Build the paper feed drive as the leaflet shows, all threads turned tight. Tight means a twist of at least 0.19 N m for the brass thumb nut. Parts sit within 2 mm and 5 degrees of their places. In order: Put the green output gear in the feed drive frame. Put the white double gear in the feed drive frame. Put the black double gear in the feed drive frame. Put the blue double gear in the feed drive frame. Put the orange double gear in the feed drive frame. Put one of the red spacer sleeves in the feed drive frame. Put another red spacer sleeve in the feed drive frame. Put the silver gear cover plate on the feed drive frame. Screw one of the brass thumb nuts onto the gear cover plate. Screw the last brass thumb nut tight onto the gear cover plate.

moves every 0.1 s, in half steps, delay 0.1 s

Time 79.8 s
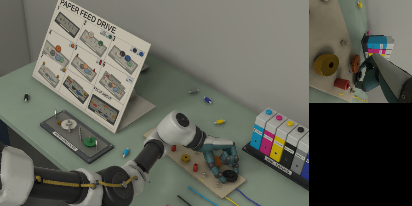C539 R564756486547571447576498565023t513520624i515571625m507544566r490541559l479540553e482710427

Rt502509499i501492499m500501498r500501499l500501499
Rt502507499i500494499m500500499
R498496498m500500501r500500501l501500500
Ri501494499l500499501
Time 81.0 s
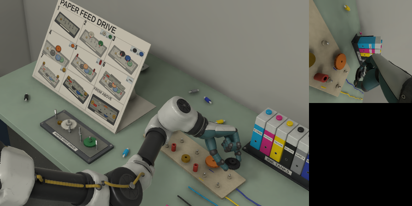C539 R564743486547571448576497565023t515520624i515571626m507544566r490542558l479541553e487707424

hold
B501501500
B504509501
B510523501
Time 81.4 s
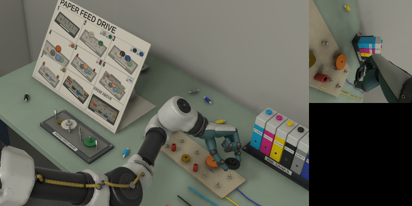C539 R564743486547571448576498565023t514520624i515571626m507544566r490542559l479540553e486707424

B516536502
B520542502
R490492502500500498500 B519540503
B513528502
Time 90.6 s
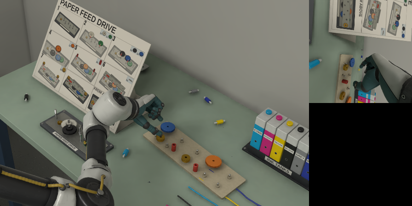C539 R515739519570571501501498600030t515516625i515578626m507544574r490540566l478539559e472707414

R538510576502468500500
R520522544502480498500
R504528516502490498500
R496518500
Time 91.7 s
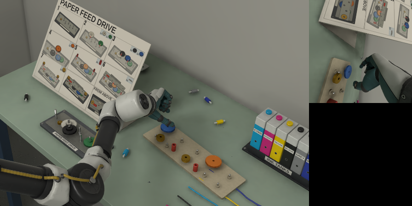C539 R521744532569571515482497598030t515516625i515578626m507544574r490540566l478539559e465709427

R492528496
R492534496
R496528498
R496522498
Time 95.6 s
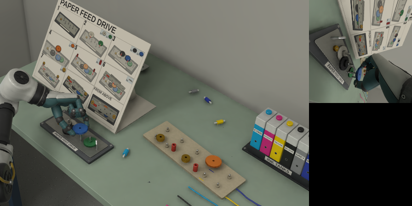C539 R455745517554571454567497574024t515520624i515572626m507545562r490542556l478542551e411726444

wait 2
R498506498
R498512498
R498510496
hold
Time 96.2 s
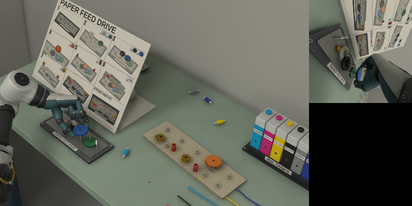C539 R455747517554571454567498574024t515520624i515572626m507545562r490542556l478542551e411726443

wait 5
R498498500
R498500500
R498502498
R498506498
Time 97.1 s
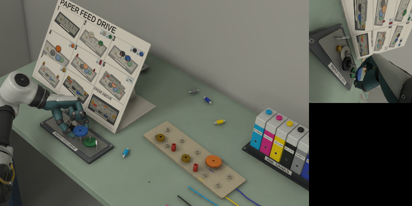C539 R455747517554571454567497574024t515520624i515572626m507545562r490542556l478542551e411727443

R498514498
R498522498
R498526498
R498524498
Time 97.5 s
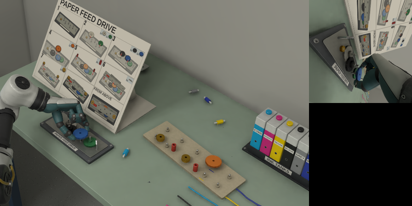C539 R455750517554571454567497574024t515520624i515572626m507545562r490542556l478542551e410727443

R498514498
hold
hold
hold
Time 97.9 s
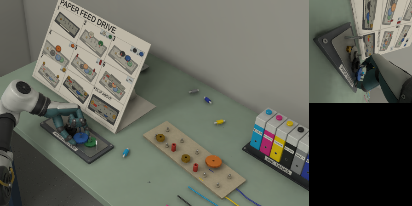C539 R455754517554571454567497574024t514520624i515572626m507545562r490542556l478542551e410727442

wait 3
Rt500506499i501494499
Rt501500500i500499500
Rt500498500i500502500
Rt500496500i500504500
hold
Ri500503500m500500501
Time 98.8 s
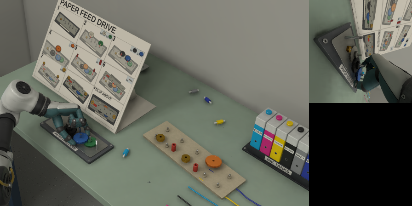C539 R455754517554571454567497574028t515517624i515575626m507545562r490542556l478542551e410727442

Rt501500500m500499505r500500503l500499501
Rm500499506r500499504l501498505
Rm500500506r500497504l500499504
Rm499500506r500499505l500500504
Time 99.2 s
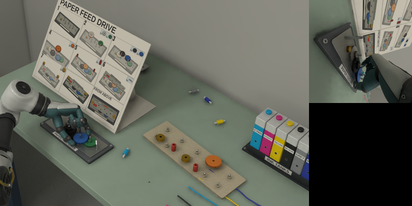C539 R455754517554571454567497574030t515516624i515577626m507544567r490542559l478541553e410727442

R500480498t500498500i501502500m499499505r500500504l500499504
R500456498m500499504r500501503l501499503
R520436494500498500500i500501500r500500502l501499503
R552432488498496500500r500500502
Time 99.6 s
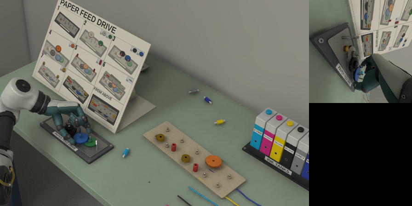C539 R455751517554571454567497574031t515515624i515579626m506543573r490541564l478539558e411727443

R586440484496494500500
R602452480496494502500
R604462480498492502500
R604464478498492500500
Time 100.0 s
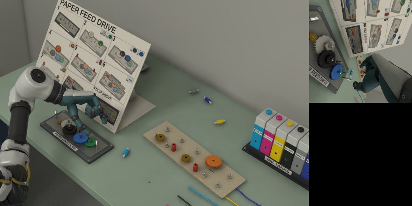C539 R473739514555570454564500577032t515514624i515579626m507543574r490541566l479539560e428725441

R606462480498492500500
R606462478496494500500
R606466478496494500500
R606474478498492500500
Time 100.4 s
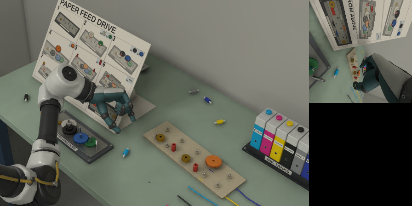C539 R494732511557569456560502580032t515514624i515579626m507543574r490541566l479539560e447719436

R606484476500492500500
R606494472502492500500
R606504470502494500500
R608512470504494498500
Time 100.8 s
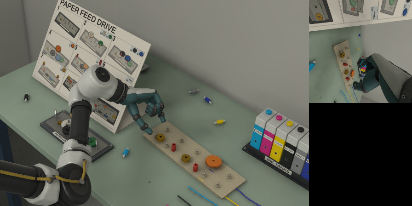C539 R514730507558569458556503583032t515514624i515579626m507543574r490541566l479539560e460713430

R606516470506494498500
R606518470506492498500
R602522470506492500500
R602528470504492500500
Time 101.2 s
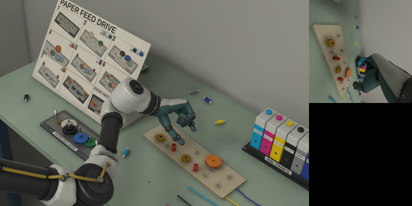C539 R536734501561570462553500585032t515514624i515579626m507543574r490541566l479539560e472704422

R580534476504494500500
R544538486
R510534494502498498500
hold
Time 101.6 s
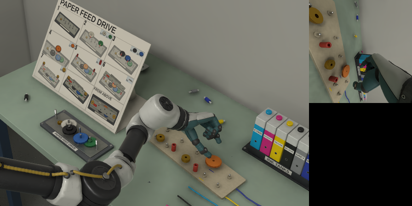C539 R552741497562571466550498587032t515514624i515579626m507543574r490541566l479539560e474701420

R496502498
hold
hold
hold
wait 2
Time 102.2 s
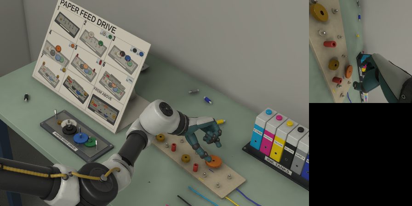C539 R552744497562571467549498587032t515514624i515579626m507543574r490541566l479539560e473702421

R502512500
R504526502
R502534502
R498528502
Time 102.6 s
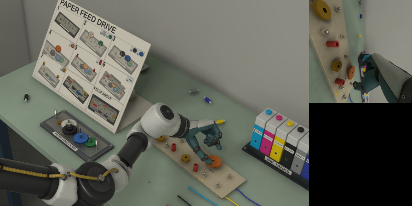C539 R553748497562571467549498587032t515514624i515579626m507543574r490541566l479539560e471704423

R498522498
R496516498
R498512496
R496508498
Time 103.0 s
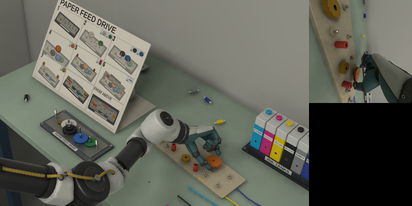C539 R553753498562571467549498587032t515514624i515579626m507543574r490541566l479539560e469706426

hold
hold
hold
Rt500505500i500495500
hold
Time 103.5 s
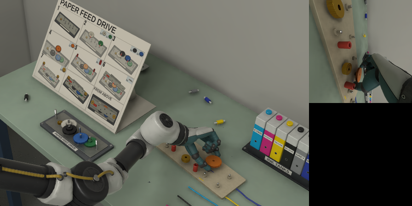C539 R553754498562571467549498587032t515514624i515579626m507543574r490541566l479539560e468707426

Rt500505500i500494500
R498496498t500499500i500494500
Rt500502500i500496500
Rt500508499i501493499m500500498r500500498l500500498
Rt501514498i502490498m500500497r500500497
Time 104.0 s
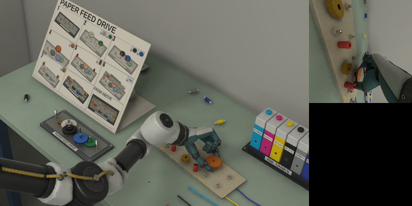C539 R553754498562571467549498587027t515516624i515573626m507543574r490541566l479539560e468707426

Rm500500497l501500497
Rt501514498i501488497m500500497r500500497
Ri501487497m500500497r500500497l501501497
Rm500500497
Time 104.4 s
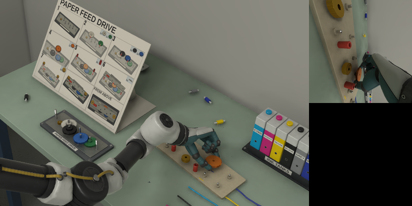C539 R553754498562571467549498587025t515518624i516573626m507543571r490540563l479539557e468707426

Rt501513498i501488498m500500497r500500497l500500498
Rm500500497l500500498
Rm500500497r500501497l500500498
hold
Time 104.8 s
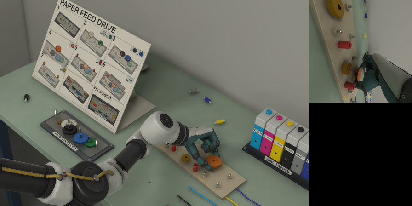C539 R553754498562571467549498587025t515518624i515573626m507543566r491541559l479540553e468707426

R498486498m500501498r499501498l500501498
R498468498
R486446500500502500500
R462432508500504500500m500501499r500501499l500501499
R434436516500506500500
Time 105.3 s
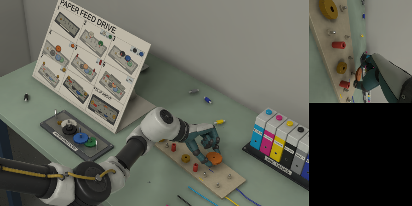C539 R553750498562571466550498587025t515518624i515573626m507544564r490541557l479541551e470705424

R410460522500508500500
R396480528500510500500
R390490530500510500500
R390492530500510500500
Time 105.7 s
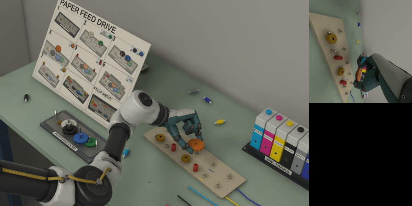C539 R534741503560571463554497584026t515518624i515573626m507545563r490542556l478542551e466709424

R390494530500510500500
R390494530498510500500
R390494530498510500500
R392494530500510500500
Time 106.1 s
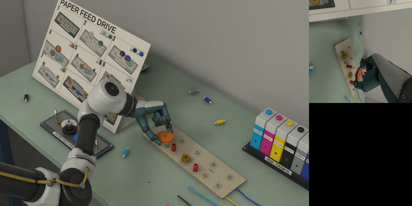C539 R515740508558571460559497581026t515518624i515573626m507545563r490542556l478542551e456716430

R392494530500510500500
R392494528500510500500
R394492528500510500500
R394492528500510500500
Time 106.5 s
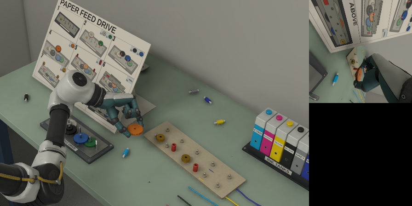C539 R493740514555571456565497576026t515518624i515573626m507545563r490542556l478542551e439721440

R394492528500510500500
R392496528500510500500
R390496530500510500500
R400508526500508500500
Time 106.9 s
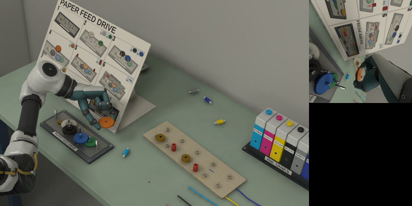C539 R472739520552571452570497572026t515518624i515573626m507545563r490542556l478542551e422722448

R416528522500508500500
R442536512
R472520506
hold
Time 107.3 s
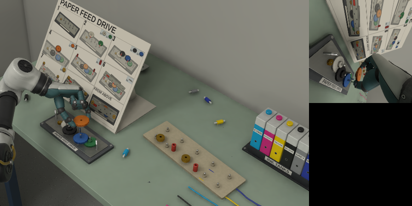C539 R454744525550570449573497568026t515518624i515573626m507545563r490542556l478542551e409719454

hold
hold
hold
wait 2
R500504496
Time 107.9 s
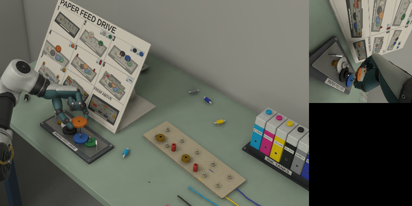C539 R454745525549571449573497568026t515518624i515573626m507545563r490542556l478542551e408719454

R500510496
R500510496
hold
hold
